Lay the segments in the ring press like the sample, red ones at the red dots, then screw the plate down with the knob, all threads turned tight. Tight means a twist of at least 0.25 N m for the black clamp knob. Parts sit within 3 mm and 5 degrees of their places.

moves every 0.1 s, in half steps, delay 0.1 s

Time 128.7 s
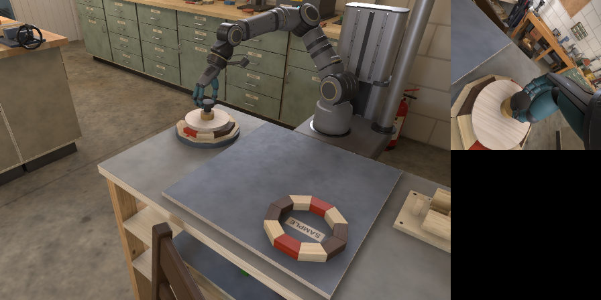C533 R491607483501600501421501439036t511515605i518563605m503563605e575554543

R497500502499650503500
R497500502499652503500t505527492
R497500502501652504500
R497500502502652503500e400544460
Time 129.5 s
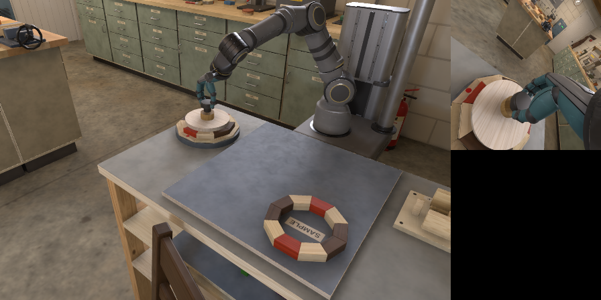C533 R490607483500600498444502583036t512514605i518562605m503562605e566552515

R501502502505608497500
R501502502503570498500
hold
R501500502502516499500t507528492i499485496
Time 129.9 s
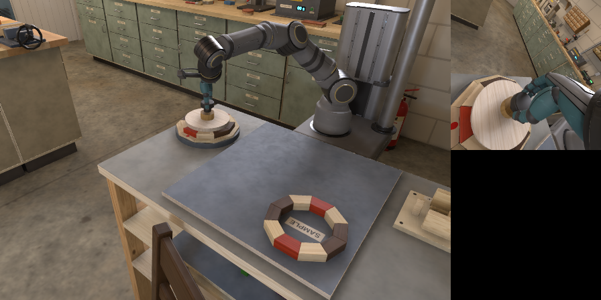C533 R490607483499600499503501600036t510514604i518562605m503562605e554564506

hold
hold
R500500500501502497500
hold
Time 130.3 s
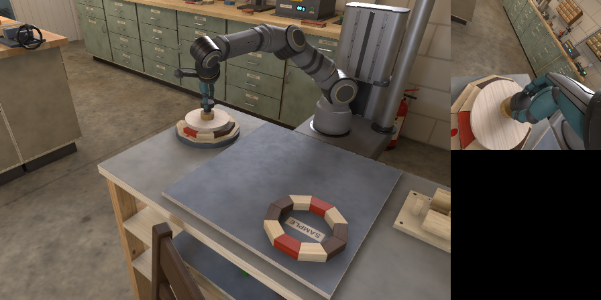C533 R491607483499600500510500599036t512514605i517562605m503562605e553565505

hold
hold
R498502501501498497500t504522495i500488497m501494498
R498502501501492497500t501507499i500496499m500498499
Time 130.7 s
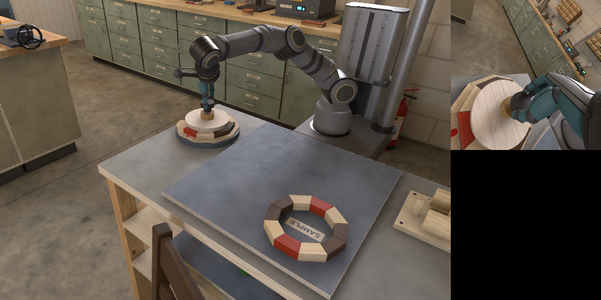C533 R491607483499600500511500599036t512514605i517562605m503562605e553566504

R498504501501470497500t500499500i500501500m500501500
R498502501501444497500t500499500i500501500m500501500
R499502498501408497500t500499500i500502500m500502500
R501502497501380497500t500499500i500503500m500503500
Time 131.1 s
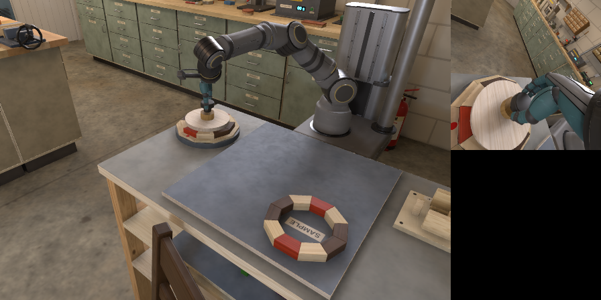C533 R490607483500600500493500600040t513511605i517564605m502563605e555563506

R502502496499360498500t499496499i500506500m500506500
R503500498499350498500t499495499i500506500m501506500e604426574
R505500497500346500500t500496500i500504500
R505502497500346500500t500499500
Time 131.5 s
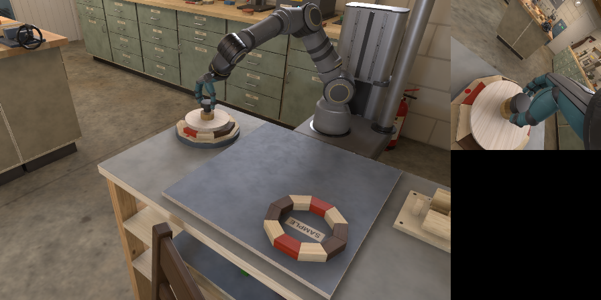C533 R490607483501600499428502569051t512507604i517570605m503569605e566552518

R504504495500346500500t500502500
R504502495498346501500
R502496496498348504500e479562643
R499490498496348505500
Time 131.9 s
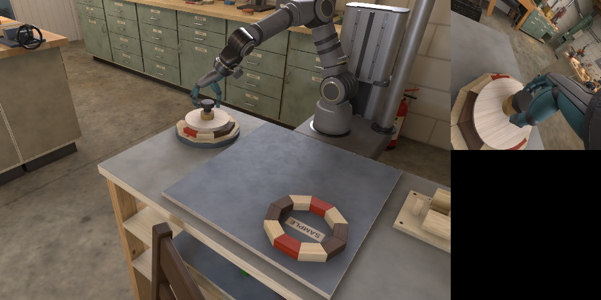C533 R491608483503600501400504493051t512507604i517571605m503570605e578547530

R498488501493348505500
R497490502495346503500
R497496502494346502500
R498500501496346501500
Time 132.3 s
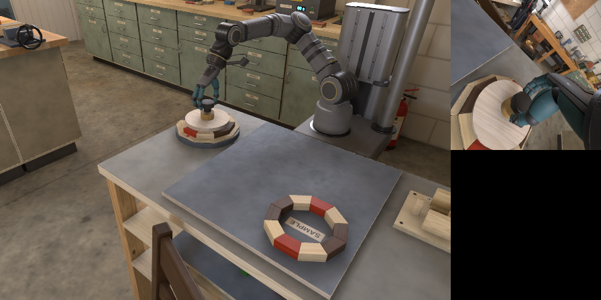C533 R491607482501600501438502422050t512508604i517571605m503570605e568565551

R501504502496346501500
R503506501497350499500
R503506501497368499500e427528383
R502504499497392499500
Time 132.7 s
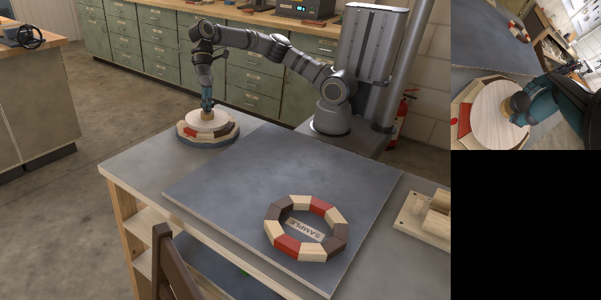C533 R491607483501600501515501401050t512508604i517571605m503570605e551581546

R502498499497428499500
hold
hold
hold
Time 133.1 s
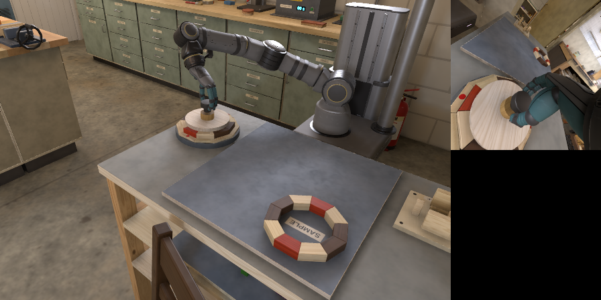C533 R491607483501600499552499414050t512508604i517571605m503570605e544583531

hold
hold
R500498500501502502500t500504500i500497500m500497500
R500498500501504502500t500510500i500491500m500492500
R500498500500506500500t500512500i500488500m500488500
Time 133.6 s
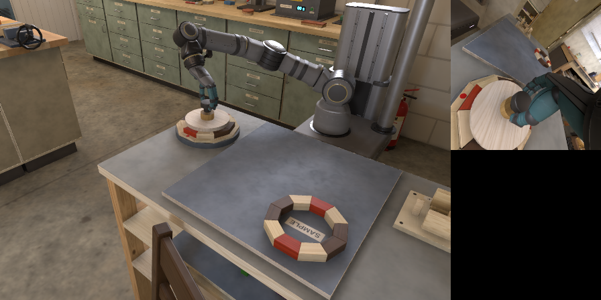C533 R491607483501600500552499415049t512508604i517570605m503570605e544583530

R501498497500510500500t501506500i500496500m500498500
R501498497500530500500t501514498i500492499m500498499
R499498498502556499500t502524494i500487497m500495498e534478567
R499498498502592499500t503525493i499486496
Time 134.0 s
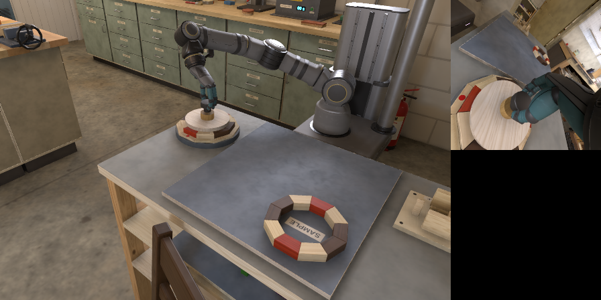C533 R491607483501600500547500412038t512514604i518564606m503564605e545583533

R501498497502620499500t503527493i499483496m500491498
R499498496500638500500i499482496
R499500496498646501500
R498500497498650501500
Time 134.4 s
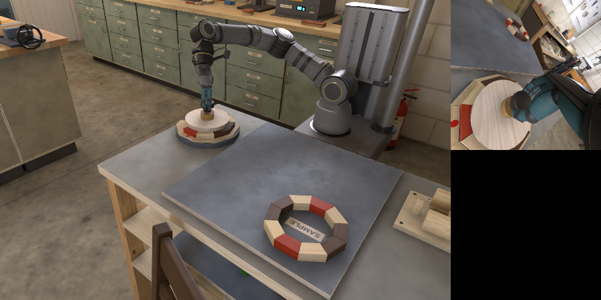C533 R491607483501600502492502400036t513515604i518564605m503563605e556575547

R498500497498650501500
R498502497500650500500
R497504499500650500500
R497504499500652500500
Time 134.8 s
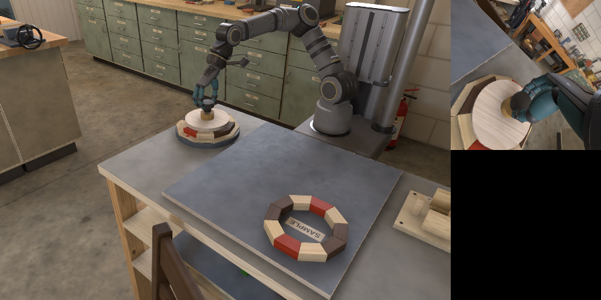C533 R491607483502600501422502438036t512515605i519563605m503563605e574555544

R497500502499652503500
R497498502501654504500
R497498502503654505500
R497500502505654504500e400546457
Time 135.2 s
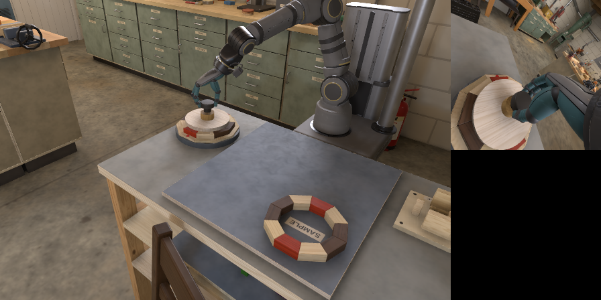C533 R491607483503600499401503514036t512515605i519563605m503563605e582544522

R497500502506654501500e378570460
R497500502506654501500
R499502503504650499500t504528492i498484496m501493498
R501502502506632498500
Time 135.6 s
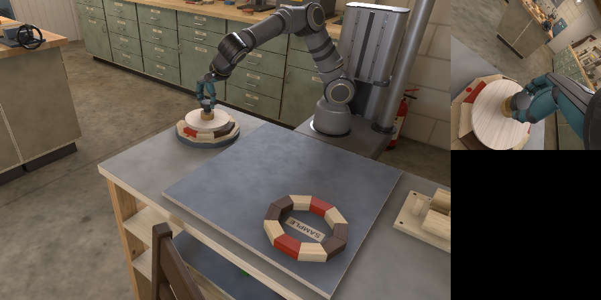C533 R490607483501600498444502583036t511514605i518562605m503562605e565552515

R501502502506608498500
R503500501504570499500
R503500501502538499500
R501500502502516499500
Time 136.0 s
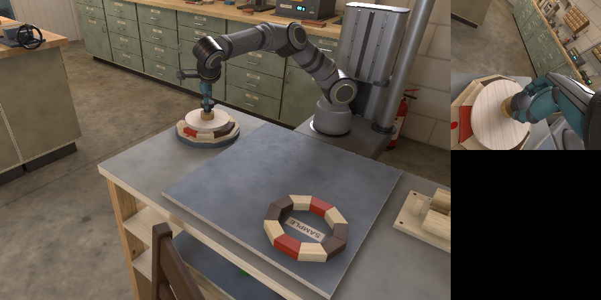C533 R490607483500600500504500600036t511514605i517562605m503563605e554564505

hold
hold
hold
R501502502500498500500t504522495i500488497m500495499
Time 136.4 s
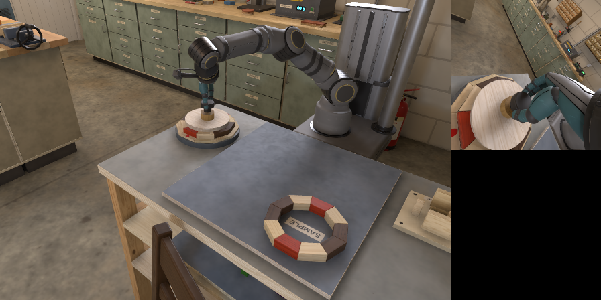C533 R490607483500600500511500599036t511514605i517562605m503563605e553566504

R501502502499492498500t501507499i500496499m500498499
R501502502499470498500t500499500i500501500m500501500
R500502500499444498500t500499500
R500502500500408500500t499499500i500502500m500502500
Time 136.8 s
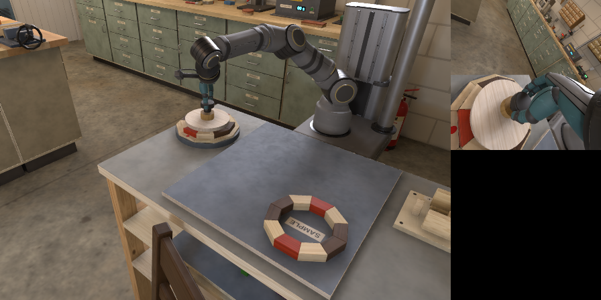C533 R490607483500600500503500600039t512512605i518563605m503563605e553565505

R501502497500380500500t499499500i500503500m500503500
R502500499500360500500t499495499i500506500m500506500
R503500498500350500500t500495499m500506500
R505500497500346500500i500504500m500504500
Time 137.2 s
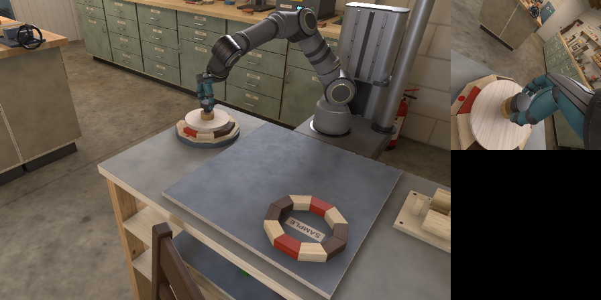C533 R490607483501600499443501582048t512508604i518568605m503568605e563555515

R504500495500346500500t501500500
R504502495498346501500
R502500496498346501500t501502500
R501494497498346504500e480568645
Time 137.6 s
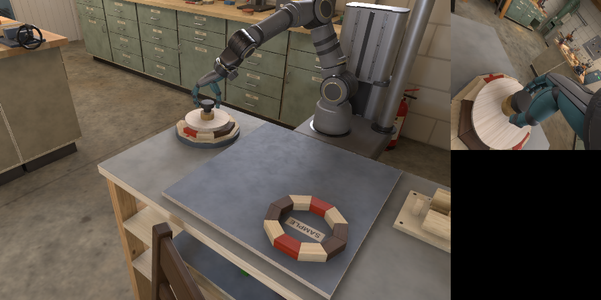C533 R491608483503600500401503513051t512507604i518571605m503571605e576547527

R499490498496346505500
R498488501493346505500
R497492502492346503500
R497496502494346502500
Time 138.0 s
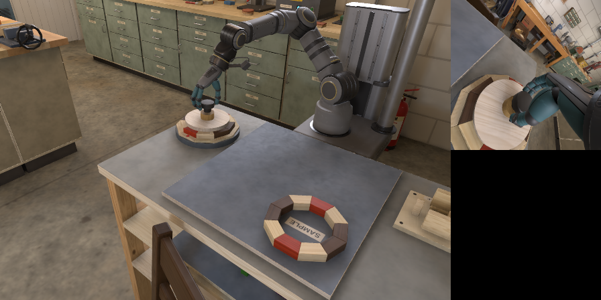C533 R491607482501600502424502435051t513508604i518571605m503571605e571560549

R498502501496346501500
R501504502497346499500
R503506501497348499500e409550393
R503504501497366499500e431518378
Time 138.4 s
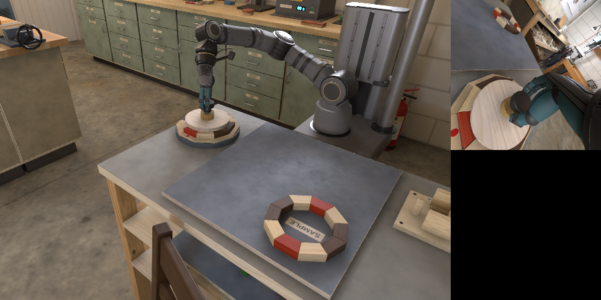C533 R491607483501600501497501400051t513508604i518571605m503571605e555580550

R503500498497390499500
R503496498497428499500
hold
hold
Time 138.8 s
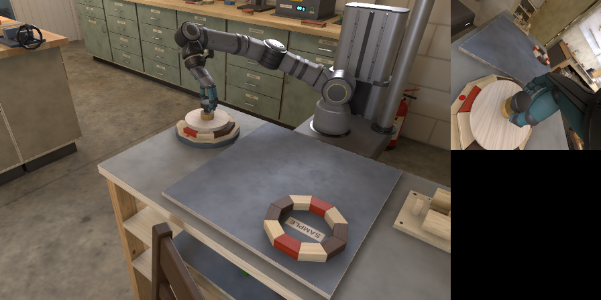C533 R491607483501600499551499414051t513508604i518571605m503571605e545583532

hold
hold
hold
R497498499501502502500t500504500i500497500m501497500
R497498499501504502500t500510500i500492500m501492500
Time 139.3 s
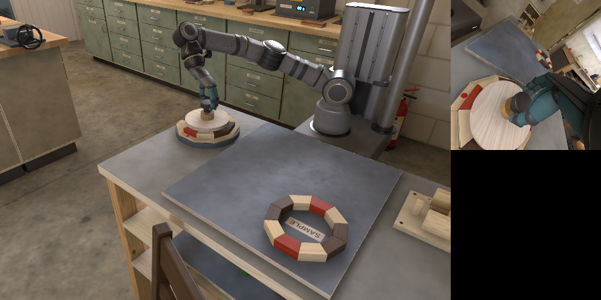C533 R492607483501600500555499416050t513508604i518571605m503571605e544583529

R497498499500506500500t500512500i500488500m500488500
R497500499500510500500t500504500i500498500m500499500
R499500498500530500500t501511499i500495499m500500499
R499500498500556500500t501521495i499489497m500497498
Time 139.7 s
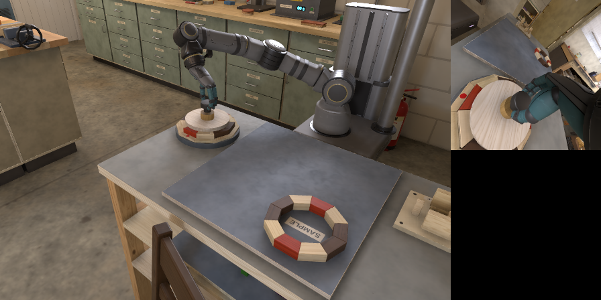C533 R491607483501600500551500414039t513513604i518565606m503565605e544583530

R499498498500592500500t502525494i499485497m500493498
R499498496500620500500t502523494
R499498496500638500500t502525493i499482496m500491498e602420592
R499500496500648500500
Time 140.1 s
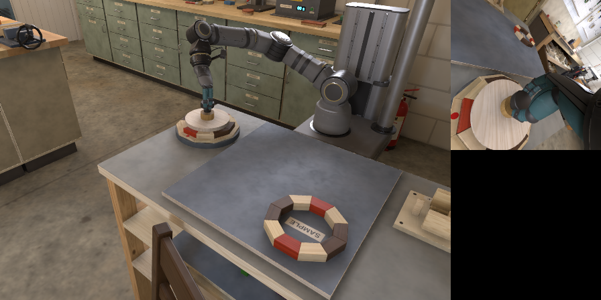C533 R491607483500600501504501400036t513515604i518564605m503564604e551579543

R498500497498652501500t501526493
R498502497498652501500
R496502498498652501500
R496504498500652500500
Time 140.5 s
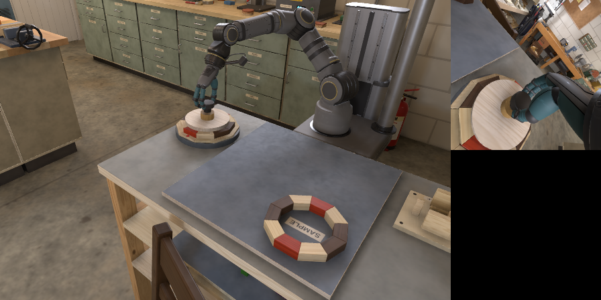C533 R491607483501600502430502429036t512515605i518563605m503563604e569560548

R496504501500652500500
R495502503499654503500
R495500503501654504500
R495500503501654504500t505527492i499484496m501493499
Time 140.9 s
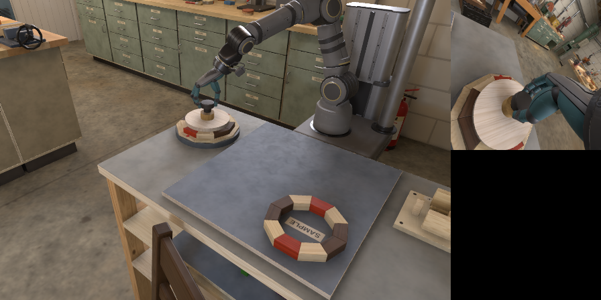C533 R491607482503600500400503503036t511515604i518563605m503563604e582544525

R495500503503654505500e401546461
R497500502505654504500
R497500502506656501500
R498502504504652499500
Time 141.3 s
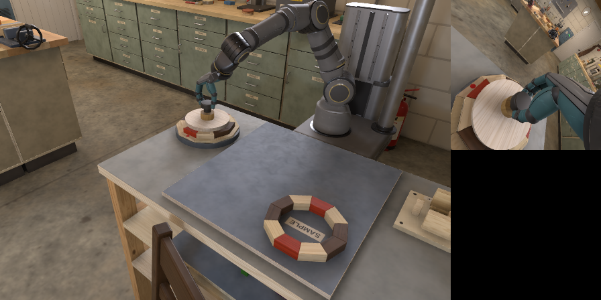C533 R490607483501600498435502576036t512514605i518562605m503563605e571549517

R499502503506634498500
R501502502506610498500
R501502502505572497500
hold
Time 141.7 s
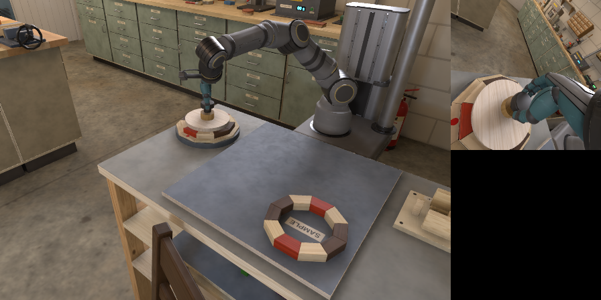C533 R490607483500600499499501600036t510514604i518562605m503563605e556562507

Rt507528492
R500502500502506499500
hold
hold
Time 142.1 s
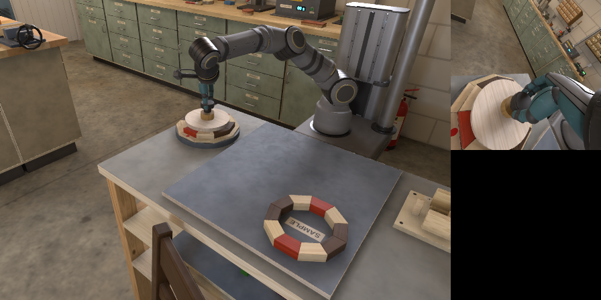C533 R490607483500600500510500599036t512514604i518562605m503563605e553566504

hold
R498500501500500500500
hold
hold
hold
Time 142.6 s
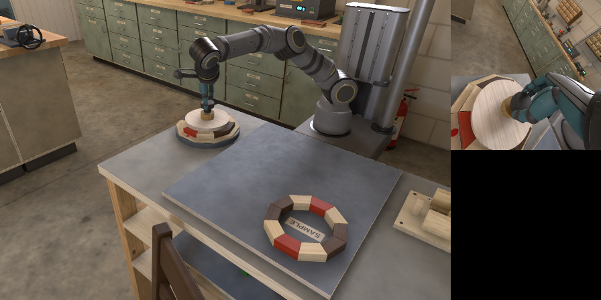C533 R490607483499600500511500599036t512514604i518562605m503563605e553566504

R498502501501498497500t506524494i499487497m500494499
R498502501501492497500t502510498i500495499m500498499
R498504501501470497500t500499500i500501500m500501500
R498502501501442497500
R498502501501406497500t500499500i500501500m500502500
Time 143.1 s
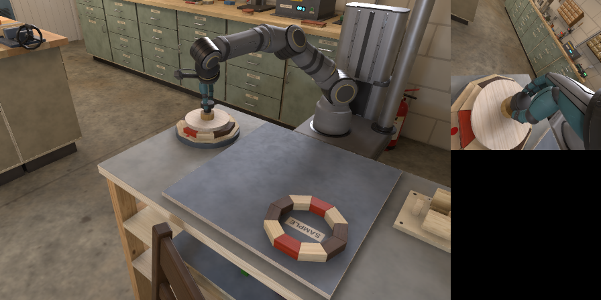C533 R490607483499600500506500600038t512513604i518563605m503564605e554565505

R500502500501378497500t500499500i500502500m500503500
R503502498499358498500t499497500i500505500m500505500e584428588
R505500497500348500500t499495499i500506500m500505500
R505500497500344500500
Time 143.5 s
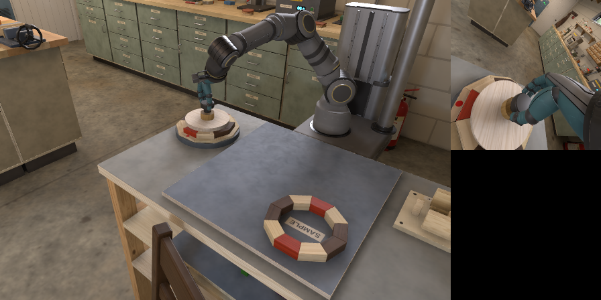C533 R490607483501600499451501587045t513509605i518566605m503567605e563554515

R504500495500344500500t500498500
R504502495500344500500t500501500
R502500496499344503500
R501496497498344504500t500502500
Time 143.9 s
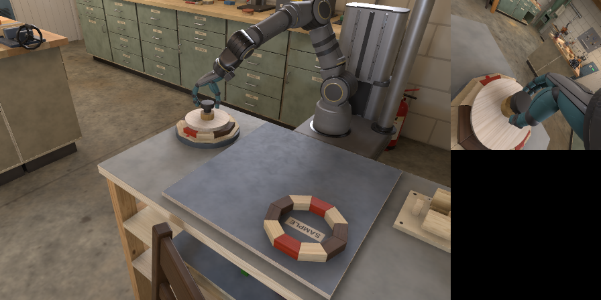C533 R491608483503600500402503522052t512506604i518570605m503570605e576548528

R499490498495344503500
R498488501495344503500
R498492504494344502500
R499498503494344502500
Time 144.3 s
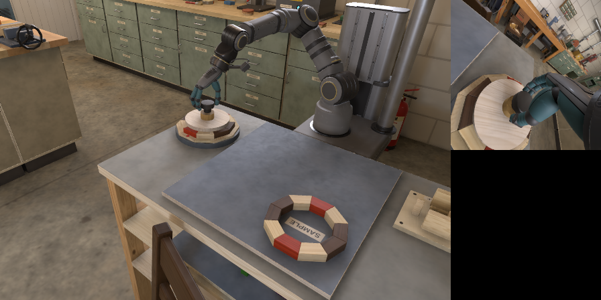C533 R491608482502600502419503441050t512507604i518570605m503570605e570561549

R498502501496344501500
R500504500494344499500
R502506499496346498500e410546383
R502506499496364498500e431518368
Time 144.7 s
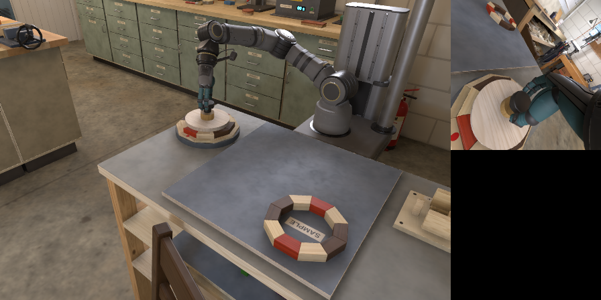C533 R491607483501600501490501401050t512508604i518570605m503570605e554580549

R503502498497388499500
R503496498498428501500
hold
R503496501500484500500
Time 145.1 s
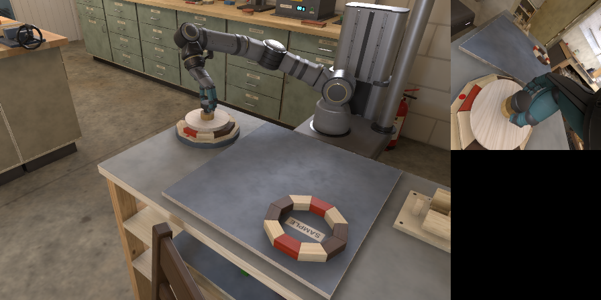C533 R491608483501600500552499415050t512508604i518570605m503570605e544583530

R500498500
hold
hold
hold
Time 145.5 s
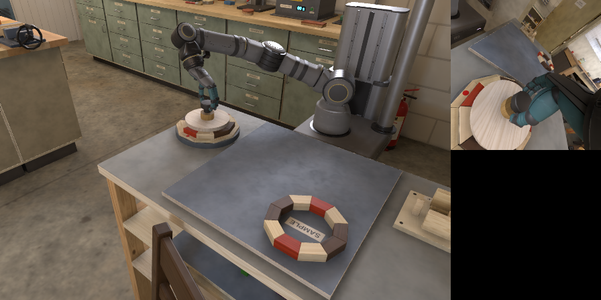C533 R491608483501600500558499419050t512508604i518570605m503570605e543583527

R500498500501502502500t500504500i500497500m500498500
R500498500501504502500t500510500i500491500m500492500
R500496500500506500500m500491500
R501498497500510500500t501507500i500496500m500498500e507490514
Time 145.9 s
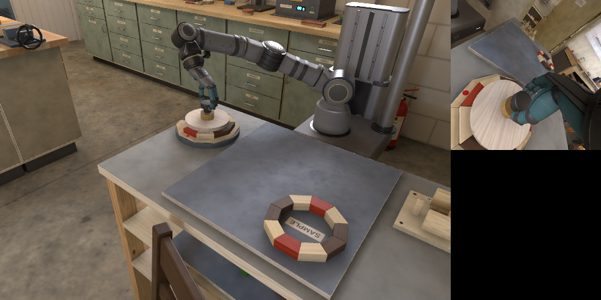C533 R491607483501600500557500418040t512513604i518565605m503565605e544583527

R499498498500530500500t501515498i500492499m501498500
R499498498500558500500t502525494i499486497m501495498
R501498497500592500500t502525494i499485497m500494498
R501498497500622500500t503526493i499482496m500491498
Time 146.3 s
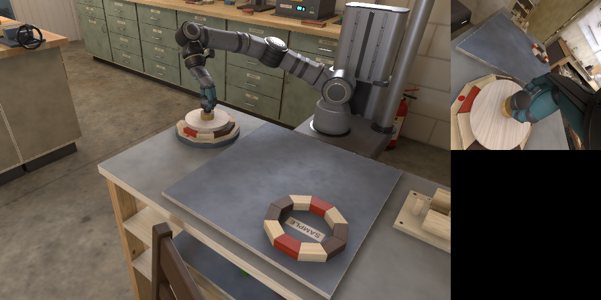C533 R491607483501600500541500409036t512515604i518564605m504564605e546581533

R501498497500640500500
R499498496500650500500
R498500497500654500500t502527492
R498500497498654501500
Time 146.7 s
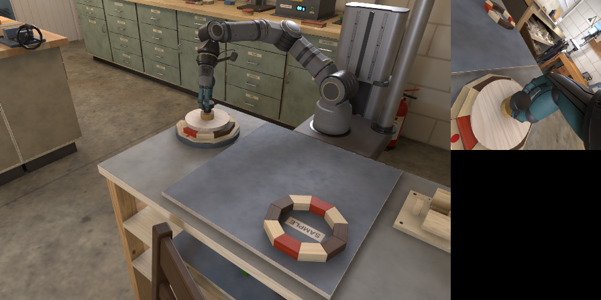C533 R491607483501600502468502405036t513515605i518563605m503563605e560571549

R499502498498654501500
R497504499498654501500
R497504499500654500500
R496500501501654502500
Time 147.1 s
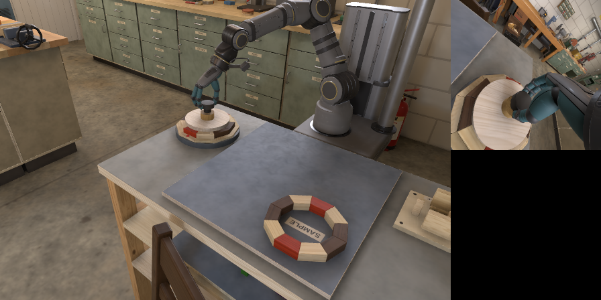C533 R491608483502600501408502461036t511515604i518563605m503563605e578549537

R497500502502656503500t505527492
R497500502502656503500
R497500502503656505500e399548465
R497500502505656504500e372572466
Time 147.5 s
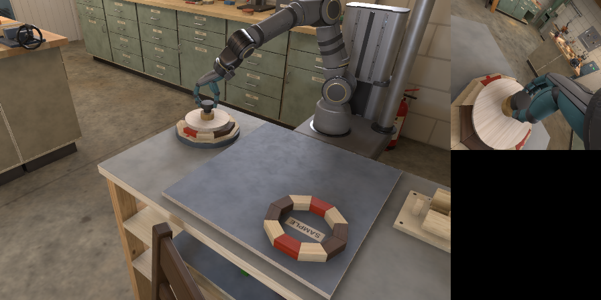C533 R491607483503600499409503542036t512515604i518563605m503563605e580545519

R497500502506658501500
R498500504504654499500
R499502503506636498500
R501502502506610498500t507528492i499485496m500493498
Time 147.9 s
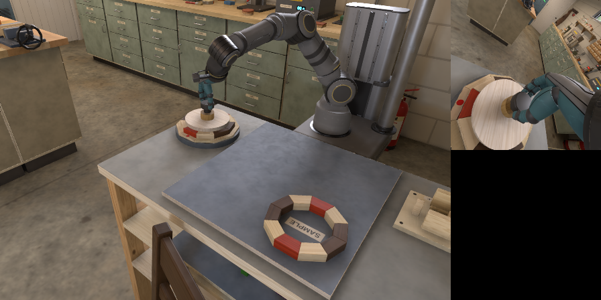C533 R490607483500600498470502596036t510514604i518562605m503563605e561556513

R501500502505572497500
R501500502503540498500
hold
hold
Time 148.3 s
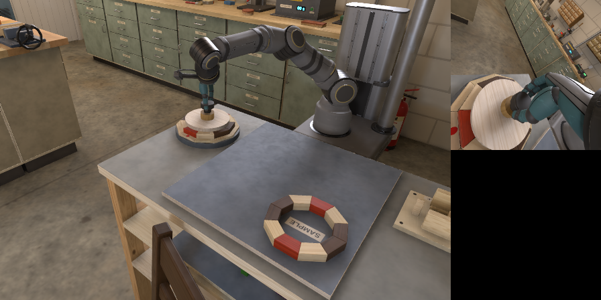C533 R491607483500600500509500600036t511514604i518562605m503563605e553566505

hold
hold
R498502501501498497500t505522495i499488497m501495499
R498502501502492499500t502508499i500496499m500498499
R498502501500470500500t500499500i500501500m500501500
